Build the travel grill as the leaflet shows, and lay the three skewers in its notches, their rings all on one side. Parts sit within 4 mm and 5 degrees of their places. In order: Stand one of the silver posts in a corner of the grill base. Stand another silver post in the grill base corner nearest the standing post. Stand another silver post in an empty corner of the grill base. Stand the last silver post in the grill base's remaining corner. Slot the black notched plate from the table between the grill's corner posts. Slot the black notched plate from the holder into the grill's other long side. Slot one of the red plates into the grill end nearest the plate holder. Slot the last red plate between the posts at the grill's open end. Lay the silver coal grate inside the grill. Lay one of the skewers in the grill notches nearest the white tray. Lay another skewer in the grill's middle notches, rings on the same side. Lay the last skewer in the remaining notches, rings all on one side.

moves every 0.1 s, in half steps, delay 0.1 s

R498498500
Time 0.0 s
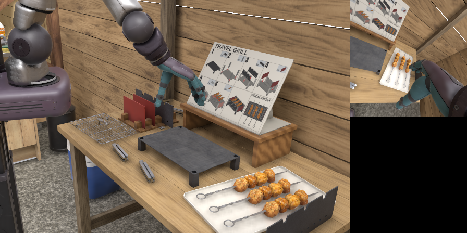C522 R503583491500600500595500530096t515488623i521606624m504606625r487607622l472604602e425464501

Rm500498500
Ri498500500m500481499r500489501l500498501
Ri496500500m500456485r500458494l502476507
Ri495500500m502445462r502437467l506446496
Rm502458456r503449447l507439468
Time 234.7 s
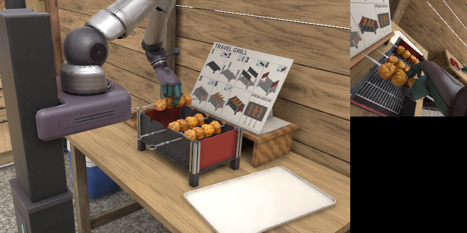C522 R497617585500600500561500421023t515525624i524558625m506567626r490542556l478542551e493505545

R496530501t500512497m500492497r500501500
R498518498
hold
hold
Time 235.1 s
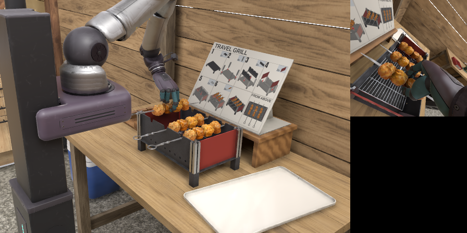C522 R496622586500600500562500421023t515525624i524558625m507567625r490543556l478542551e493508546

hold
R500498498
hold
R500500498
R503506496
R505516495502498498500
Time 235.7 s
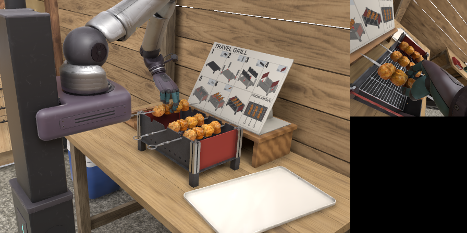C522 R496623586500600500562500421023t515525624i524558625m507567625r490543556l478542551e493509547

R507522495505498497500
R505526495505498497500
R505526497
R503526496
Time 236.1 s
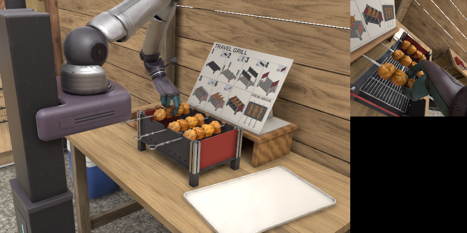C522 R497628586502600502563501422023t515525624i524558625m507567625r490543556l478542551e494511548

R501524496t502513497i499495499
R501522496
hold
R498506498
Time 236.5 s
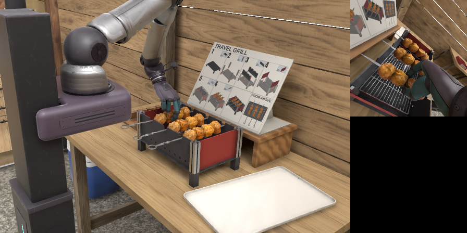C522 R497631586502600502562501422023t515525624i524558626m507567625r490543556l478542551e494513549

R498500498
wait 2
Rt501506499i499498499m500496499
Rt499500500i500499500m500499500
Rt500498500i500502500m500502500
Rt500496500i500504500m500504500
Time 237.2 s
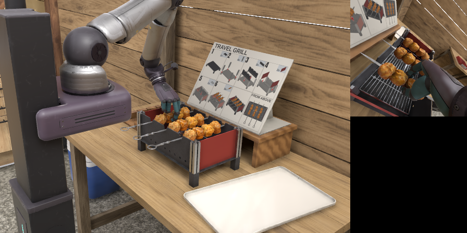C522 R497632586502600502563501422025t515523625i524558626m507568626r490543556l478542551e494514549

Rt500491500i501517500m500511500r500499502l500499501
Rt500488499i500519499m500513499r500500504l501497503
Rt500494499i499517499m500507499r500499504l500499504
Rt500499500i499508500r500497504l500499503
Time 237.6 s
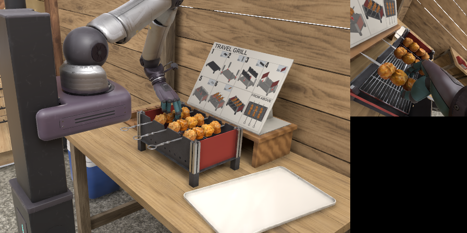C522 R497632586502600502563501422051t515513624i524577625m507580625r490543559l478540553e494514549

Ri500502500r500498504l501499506
Rr500499504
Ri500499500r500501503
Rr500500502
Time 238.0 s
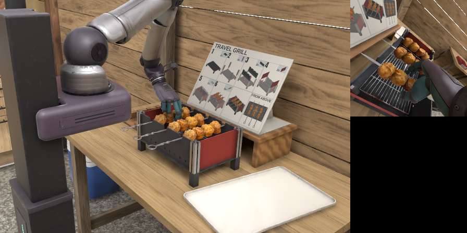C522 R497632586502600502563501422050t515514625i524579625m507579625r490541565l479539559e494514549

R500496498r500500502
hold
R500480498
R501456496
R497424492
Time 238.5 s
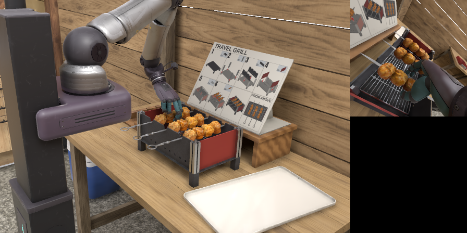C522 R497631586502600502563501422050t515514625i524579625m507579625r490540566l479539559e494513549

R494398485
R487386476
R482386467
R477394463
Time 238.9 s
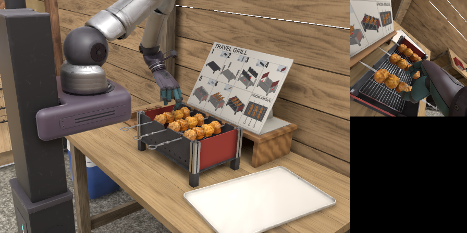C522 R497617584502600503563501422050t515514625i524579625m507579625r490540566l479539559e493503543

R477406463
R479420465
R482432467
R485444474
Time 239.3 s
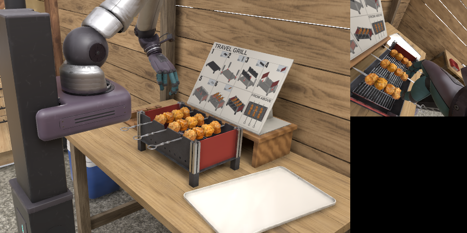C522 R493599578502600503563501422050t515514625i524579625m507579625r490540566l479539559e489488532

R489456478
R492470485
hold
hold
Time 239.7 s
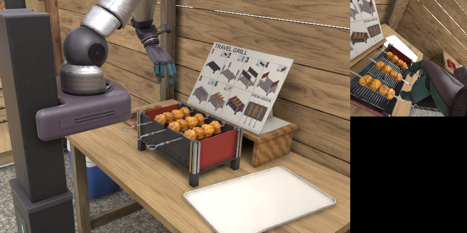C522 R491593575502600503563501422050t515514625i524579625m507579625r490540566l479539559e487485529

hold
R501498496
hold
hold
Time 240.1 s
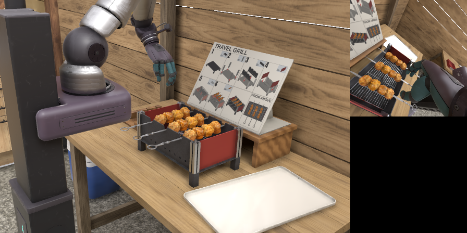C522 R491592575502600502563501422050t515514625i524579625m507579625r490540566l479539559e487484528

hold
hold
R501498496
hold
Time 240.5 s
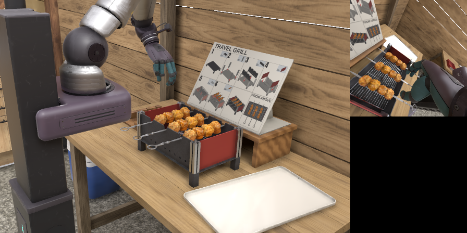C522 R491592575502600502563501422050t515514625i524579625m507579625r490540566l479539559e487484528

hold
hold
hold
hold
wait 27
done
